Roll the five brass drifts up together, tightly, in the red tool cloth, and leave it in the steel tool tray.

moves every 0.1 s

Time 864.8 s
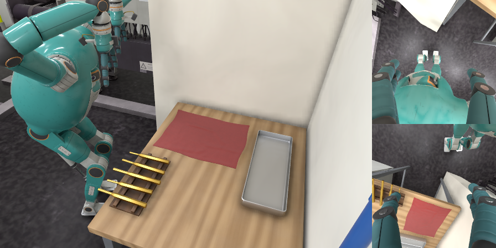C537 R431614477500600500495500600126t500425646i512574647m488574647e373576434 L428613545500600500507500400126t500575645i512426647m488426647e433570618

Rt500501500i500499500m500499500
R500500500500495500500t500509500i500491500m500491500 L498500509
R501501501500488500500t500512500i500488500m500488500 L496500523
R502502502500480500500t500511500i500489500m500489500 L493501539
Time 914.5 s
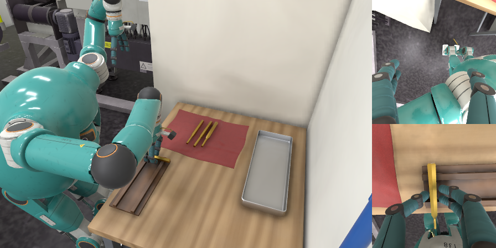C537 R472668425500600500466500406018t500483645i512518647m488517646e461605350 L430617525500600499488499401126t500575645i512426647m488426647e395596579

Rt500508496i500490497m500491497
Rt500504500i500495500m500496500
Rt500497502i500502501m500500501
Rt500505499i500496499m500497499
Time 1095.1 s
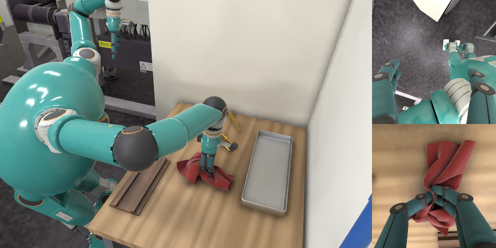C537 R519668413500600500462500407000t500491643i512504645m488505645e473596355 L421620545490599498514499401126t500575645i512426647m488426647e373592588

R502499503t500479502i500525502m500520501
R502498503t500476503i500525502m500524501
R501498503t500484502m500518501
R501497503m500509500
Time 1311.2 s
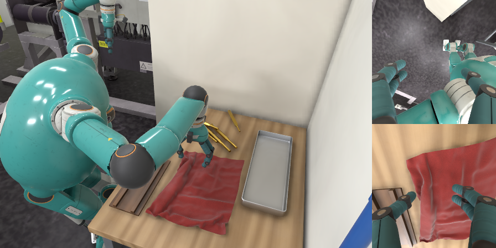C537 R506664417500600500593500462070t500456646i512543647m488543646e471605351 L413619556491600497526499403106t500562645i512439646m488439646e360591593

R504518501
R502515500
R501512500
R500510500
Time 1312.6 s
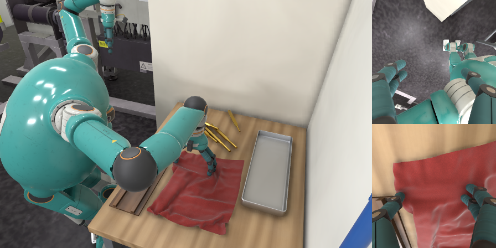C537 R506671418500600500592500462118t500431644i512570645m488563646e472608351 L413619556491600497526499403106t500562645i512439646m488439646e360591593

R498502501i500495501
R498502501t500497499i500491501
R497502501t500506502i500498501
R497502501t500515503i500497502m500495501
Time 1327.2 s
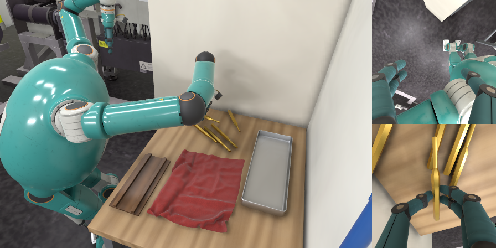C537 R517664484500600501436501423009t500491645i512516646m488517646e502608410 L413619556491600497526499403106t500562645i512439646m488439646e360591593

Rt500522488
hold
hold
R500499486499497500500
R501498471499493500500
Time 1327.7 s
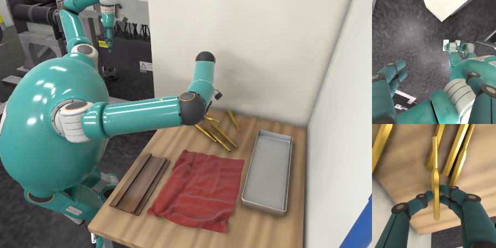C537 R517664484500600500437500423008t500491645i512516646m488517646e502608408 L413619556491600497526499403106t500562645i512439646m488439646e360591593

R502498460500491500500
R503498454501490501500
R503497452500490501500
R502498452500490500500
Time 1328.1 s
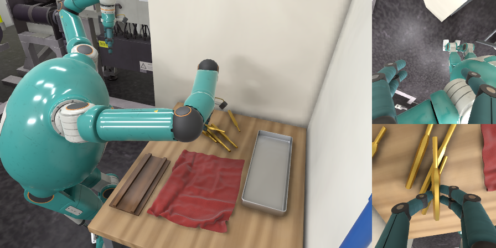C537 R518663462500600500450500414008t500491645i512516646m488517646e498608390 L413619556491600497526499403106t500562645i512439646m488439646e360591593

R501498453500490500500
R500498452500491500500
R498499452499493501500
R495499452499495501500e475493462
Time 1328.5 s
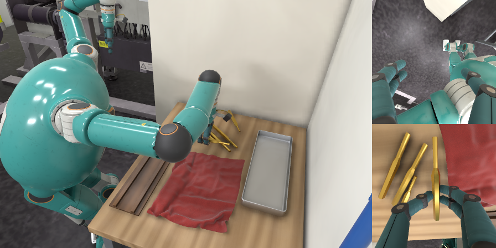C537 R518663441500600500462500408008t500491645i512516646m488517646e490608371 L413619556491600497526499403106t500562645i512439646m488439646e360591593

R493500452500496500500
R491499453500497500500
R489500453
R489501454
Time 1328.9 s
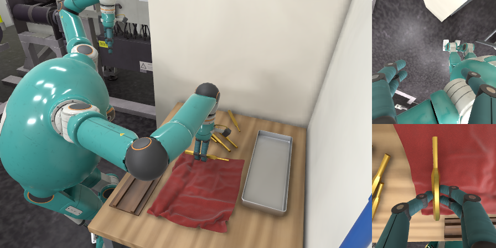C537 R514663420500600500466500406008t500491645i512516646m488517646e476605355 L413619556491600497526499403106t500562645i512439646m488439646e360591593

R488501454
R487501454
R488503455
R490506460
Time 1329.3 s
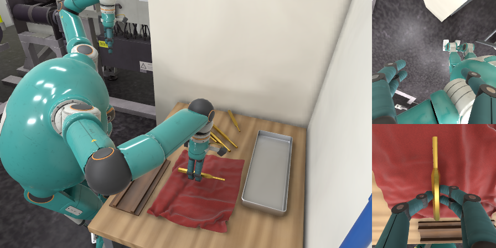C537 R509664400500600500466500406008t500491645i512516646m488517646e458602343 L413619556491600497526499403106t500562645i512439646m488439646e360591593

R493511474
R497514489
R500509497
R500503499
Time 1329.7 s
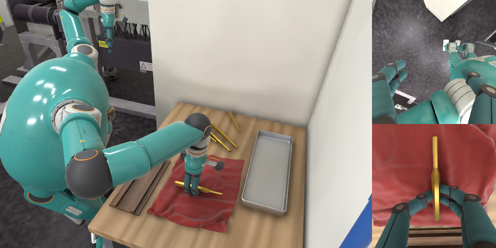C537 R507669392500600500466500406008t500491645i512516646m488517646e453601341 L413619556491600497526499403106t500562645i512439646m488439646e360591593

hold
hold
hold
R500500501
R500502501
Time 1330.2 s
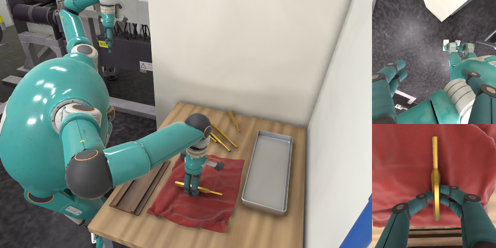C537 R507669392500600500466500406008t500491645i512516646m488517646e453601341 L413619556491600497526499403106t500562645i512439646m488439646e360591593

R500503500
R500503500
R500503500
R500503500
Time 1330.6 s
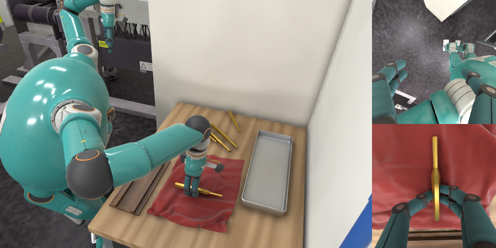C537 R507671392500600500466500406008t500491645i512516646m488517646e453601341 L413619556491600497526499403106t500562645i512439646m488439646e360591593

R500503500
R500503500
R500499500
hold
hold
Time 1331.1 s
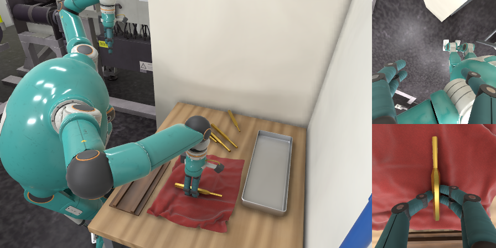C537 R507671392500600500466500406008t500491645i512516646m488516646e453601341 L413619556491600497526499403106t500562645i512439646m488439646e360591593

R500500500
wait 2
R500500500i500482493m500482493
Rt500514492i500487495m500487495
Rt500499498i500497498m500496498
Rt500489500i500503500m500503500
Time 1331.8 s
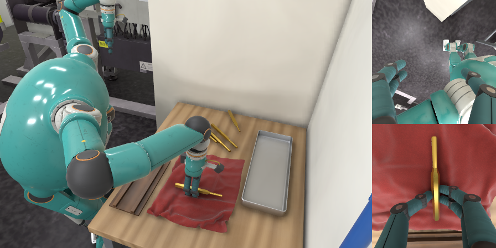C537 R507671392500600500466500406011t500489644i512516646m488516646e453601341 L413619556491600497526499403106t500562645i512439646m488439646e360591593

Rt500488501i500505501m500504501
Rt500488501m500505501
Rt500494501i500504501
Rt500498500
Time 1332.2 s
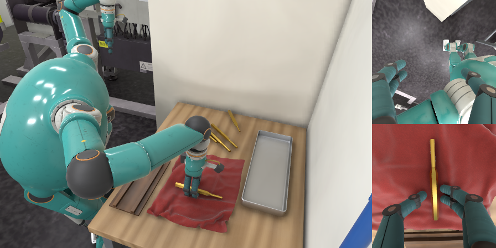C537 R507671392500600500466500406026t500477645i512520647m488520647e453601341 L413619556491600497526499403106t500562645i512439646m488439646e360591593

Rt500501500
Ri500502500
R500498499m500501500
R500490499
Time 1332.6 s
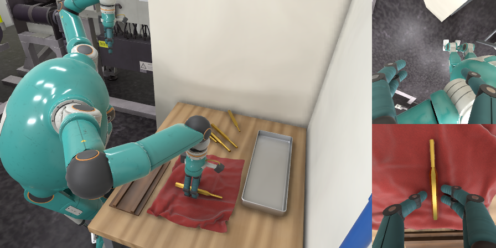C537 R507671392500600500466500406026t500478645i512521647m488521647e453601341 L413619556491600497526499403106t500562645i512439646m488439646e360591593

R501481502i500500501
R504478510500503500500i500499500
R508479521500506500500m500499500
R513487534500509500500
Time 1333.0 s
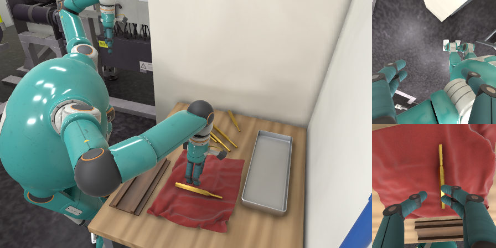C537 R509661399500600500460500408026t500478645i512521647m488521647e456601343 L413619556491600497526499403106t500562645i512439646m488439646e360591593

R518496543500512500500
R520500547500513500500
R520500548500513500500
R520499548500513500500e539506535
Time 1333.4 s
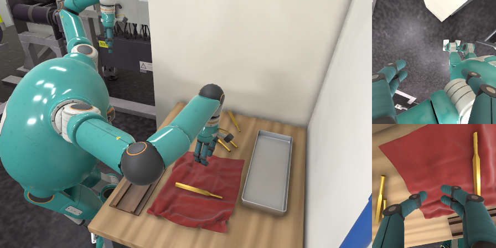C537 R518661420500600500443500418025t500478645i512521647m488520647e476606354 L413619556491600497526500403106t500562645i512439646m488439646e360591593

R520499547500513500500
R520500547500513499500
R519500547500513499500
R519499548500513500500
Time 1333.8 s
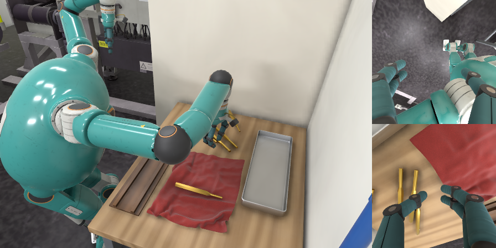C537 R527660441500600500427500431025t500478645i512521647m488520647e491609372 L413619556491600497526500403106t500562645i512439646m488439646e360591593

R519500547500513500500
R519500546500513499500
R518501542500512499500
R513505531501508499500
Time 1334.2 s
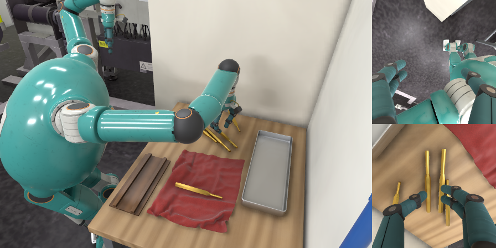C537 R535661460499600499416499446025t500478645i512521647m488520647e500610393 L413619556491600497526500403106t500562645i512439646m488439646e360591593

R507510518501505499500
R503507507
hold
hold
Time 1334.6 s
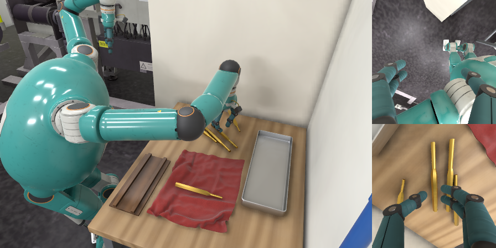C537 R536663463500600500414500449025t500478645i512521647m488520647e501612397 L413619556491600497526499403106t500562645i512439646m488439646e360591593

R500508501
R500516502
R500516502
R501512501
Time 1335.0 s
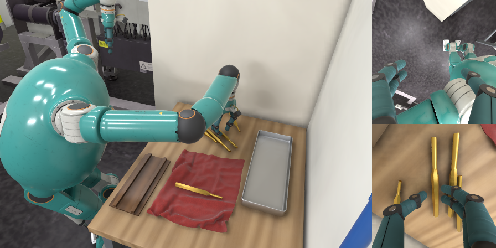C537 R536668464500600500414500449025t500478645i512521647m488520647e501614397 L413619556491600497526499403106t500562645i512439646m488439646e360592593

R500509501
R500508500
hold
hold
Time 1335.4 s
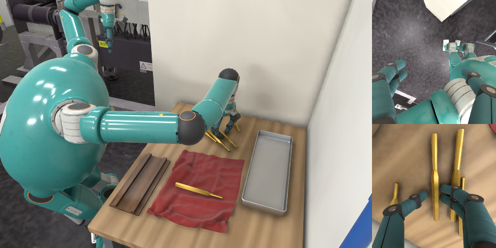C537 R536671464500600500414500449025t500478645i512521647m488520646e501616397 L413619556491600497526499403106t500562645i512439646m488439646e360591593

hold
hold
Rt500504500i500495500m500495500
hold
Rt500504500i500495500m500495500
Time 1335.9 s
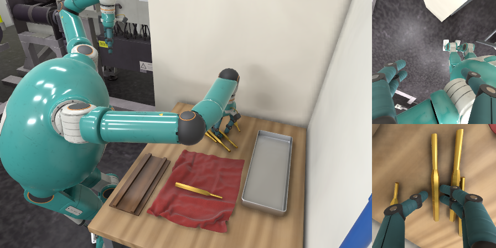C537 R536671464500600500414500449020t500481645i512518647m488518647e501616397 L413619556491600497526499403106t500562645i512439646m488439646e360591593

Rt500504500i500495500m500495500
Rt500504500i500495500m500495500
Rt500504500i500495500m500495500
Rt500499500i500495500m500495500
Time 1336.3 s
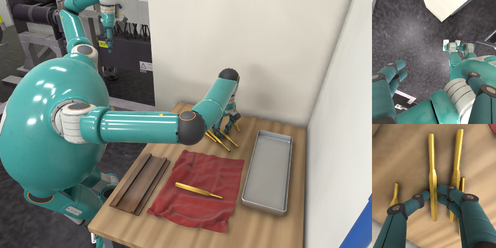C537 R536671464500600500414500449012t500484646i512514647m488513647e501616397 L413619556491600497526499403106t500562645i512439646m488439646e360591593

R500501500t500505498i500496498m500496498
Rt500514494i500490496m500490496
Rt500523489i500485493m500485493
R500501500t500524487i500484492m500483492
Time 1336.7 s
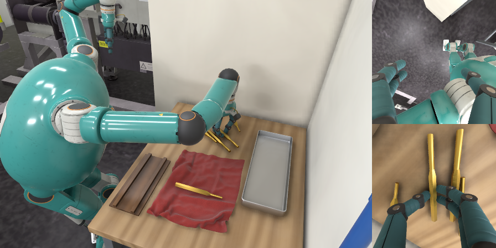C537 R536671464500600500414500449009t500485645i512512646m488511646e501616397 L413619556491600497526499403106t500562645i512439646m488439646e360592593

Rt500524488i500483492
R500502500m500482492
Rt500522489
hold
R500501500
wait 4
R500502500
hold
R500501500
hold
hold
hold
R500500500
R500497500
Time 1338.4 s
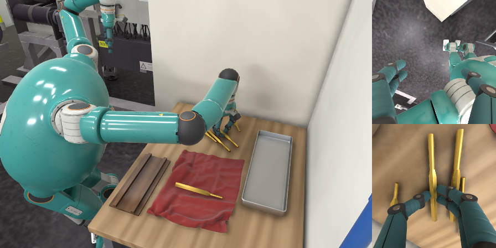C537 R536671464500600500414500449008t500486644i512512646m488511646e501616397 L413619556491600497526499403106t500562645i512439646m488439646e360592593

R500494500
R500491500
R499490500
R499489500
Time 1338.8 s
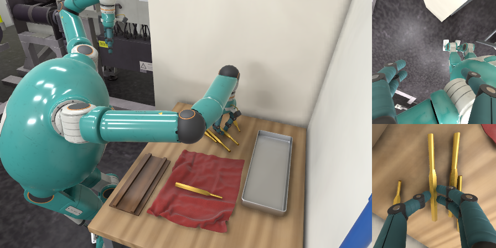C537 R536668464500600500414500449008t500486644i512512646m488511646e501614397 L413619556491600497526499403106t500562645i512439646m488439646e360592593

R500490500
R501492500
R500495500
hold
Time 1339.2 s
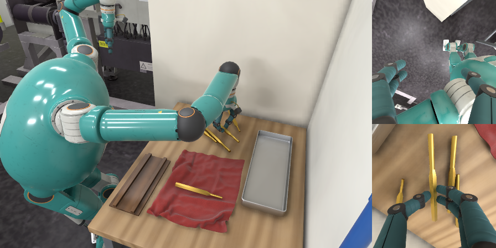C537 R536665464500600500414500449008t500486644i512512646m488511646e501613397 L413619556491600497526499403106t500562645i512439646m488439646e360591593

hold
R496499491500494500500
R492499480500489500500
R490499473500486500500
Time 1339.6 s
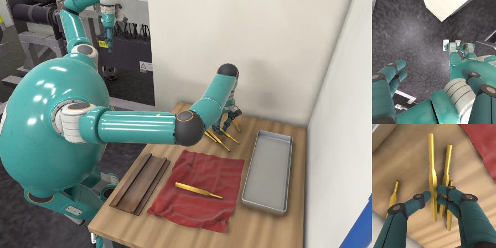C537 R534665458500600500420500439008t500486644i512512646m488511646e500613393 L413619556491600497526499403106t500562645i512439646m488439646e360592593

R488498470500483500500
R487498469500482501500
R487498469500483501500
R486498467500483500500
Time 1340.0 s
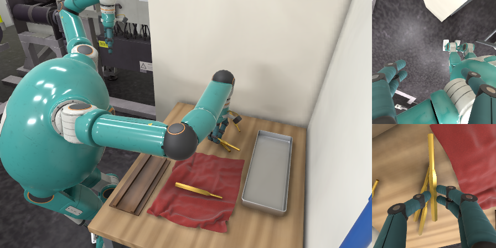C537 R528664444500600501439501420008t500486644i512512646m488511646e495612379 L413619556491600497526499403106t500562645i512439646m488439646e360592593

R486499463499484500500
R485499462499486501500
R484499462500488501500
R484500461500491500500
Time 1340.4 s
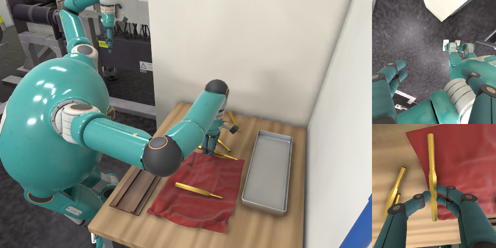C537 R521664427500600500457500410008t500486644i512512646m488511646e486610364 L413619556491600497526499403106t500562645i512439646m488439646e360592593

R484500461500494500500
R484500461500495501500
R485500461500495501500
R485500461500496500500
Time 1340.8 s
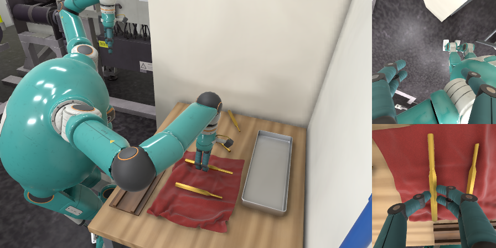C537 R515664412500600500464500407008t500486644i512512646m488511646e471607350 L413619556491600497526499403106t500562645i512439646m488439646e360592593

R485502465500496500500
R489509474
R494515485500498501500
R498515494
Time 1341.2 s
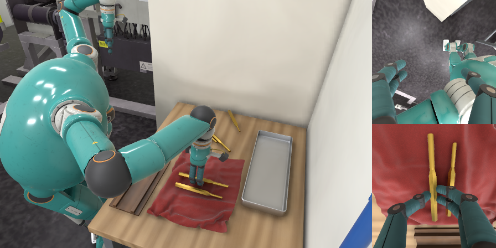C537 R510669400500600501468500405008t500486644i512512646m488511646e461604344 L413619556491600497526499403106t500562645i512439646m488439646e360592593

R500511499499500500500
R500506500
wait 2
Rt500520490i500485493m500485493
Rt500510496i500494497m500494497
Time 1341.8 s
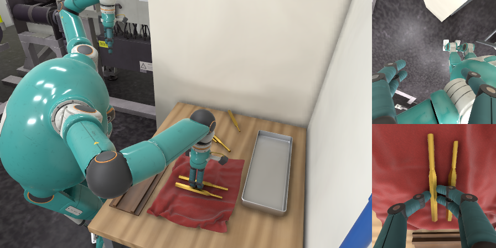C537 R510671400500600500468500405009t500486644i512512646m488511646e461604344 L413619556491600497526499403106t500562645i512439646m488439646e360591593

Rt500497500i500505500m500505500
Rt500492501i500508500m500509500
Rt500491501i500509500m500509500
Rm500509501
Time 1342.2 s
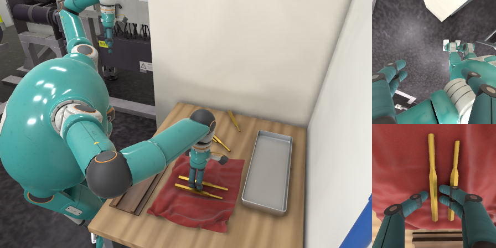C537 R510671400500600500468500405023t500479645i512519646m488519646e461604344 L413619556491600497526499403106t500562645i512439646m488439646e360591593

Rt500498500i500503500
Rm500505500
Rm500502500
Rt500504499i500498499m500497499
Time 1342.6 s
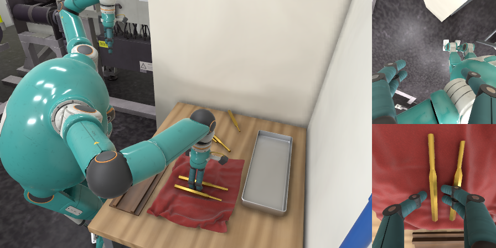C537 R510671400500600500468499405027t500478645i512521646m488523646e461604344 L413619556491600497526499403106t500562645i512439646m488439646e360591593

R500495500t500507498i500495499m500493499
R500486500t500509497i500494498m500491498
R502479505501502500500t500506498i500495499m500494499
R505478514501505500500t500495502i500503501m500503501
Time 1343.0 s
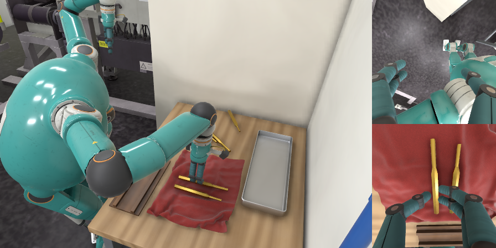C537 R511664401500600501466500406012t500486643i512516645m488515645e461604344 L413619556491600497526499403106t500562645i512439646m488439646e360591593

R508483527500508500500e523502514
R512492539499513500500
R515498546499515500500i500502501
R515500548500516500500
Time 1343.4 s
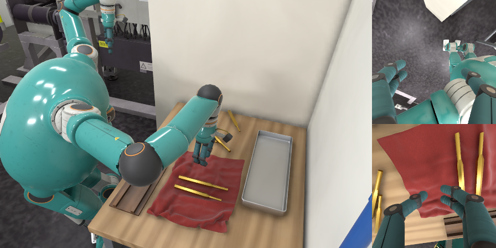C537 R516661419500600500448500414024t500479645i512520646m488520646e475606353 L413619556491600497526500403106t500562645i512439646m488439646e360591593

R515500547500516500500
R515500547500516499500
R515500548500516499500e529503539
R514499547500516500500
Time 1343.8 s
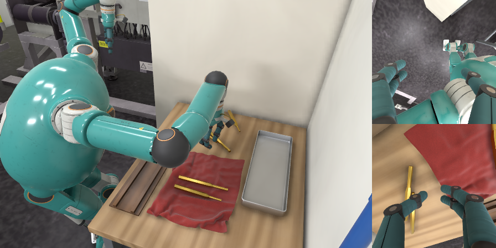C537 R522661437500600500431500428025t500479646i512521647m488520646e490610370 L413619556491600497526500403106t500562645i512439646m488439646e360591593

R514499546501515500500
R514500544501515499500
R511503536500512499500
R507509523500508500500
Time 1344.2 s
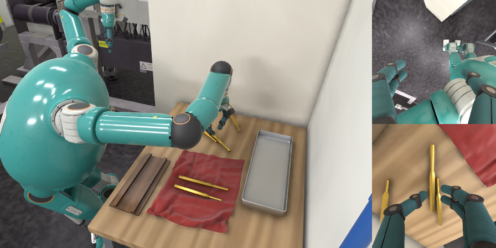C537 R528662457499600500416499446025t500479646i512521647m488520646e498611388 L413619556491600497526500403106t500562645i512439646m488439646e360591593

R504509511
R502505504500501499500
hold
hold
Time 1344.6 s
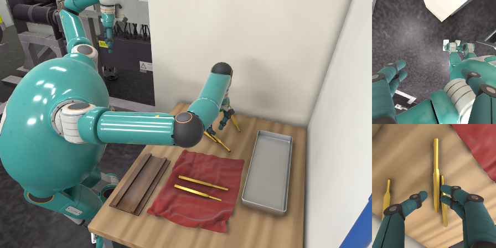C537 R529664459500600500415500448025t500479646i512521647m488520646e499612391 L413619556491600497526499403106t500562645i512439646m488439646e360591593

R499503500
R498508501
R499510501
R500509501
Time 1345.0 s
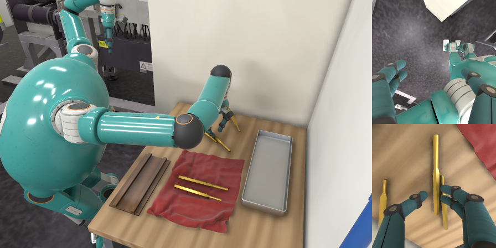C537 R528667460500600500415500447025t500479646i512521647m488520646e499613391 L413619556491600497526499403106t500562645i512439646m488439646e360591593

R501506501
hold
R500500500
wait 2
R501501500
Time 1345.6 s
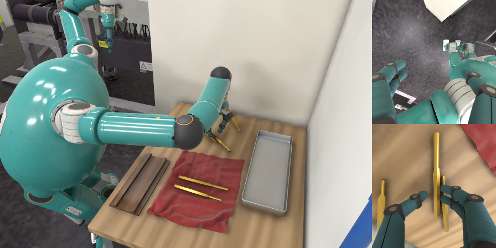C537 R529668460500600500415500447025t500479646i512521647m488520646e500614391 L413619556491600497526499403106t500562645i512439646m488439646e360591593

R503503501
R504503502
R504502503
R504501503
